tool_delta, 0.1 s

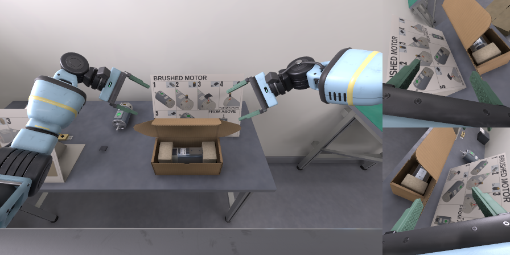R 161 368 447, -79 61 6, -39 -58 71, 96. L -188 366 474, 79 61 7, -39 59 -70, 97. Base. Head 0 48. Camera 1412, 0 74 67, 100 0 0

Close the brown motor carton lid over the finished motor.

R469524504500500500514 L485490504500500500513 B500500500
